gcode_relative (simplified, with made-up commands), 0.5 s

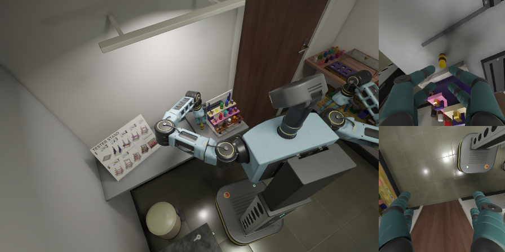R 193 -452 215, 0 0 -100, 2 100 0, 112, tips 19 -66 131, 19 66 131, -19 66 131, -19 -66 131. L 466 199 90, -7 -20 -98, 95 -31 0, 24, tips 19 20 131, 19 -20 131, -19 -20 131, -19 19 131. Base. Camera -241 421 1061, 58 -11 -81, -29 -95 -8

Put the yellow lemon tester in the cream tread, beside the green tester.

T2 G91 G1 X-3.3 Y-11.2 Z-20.7 A0.0 B0.0 C0.0 S23.5
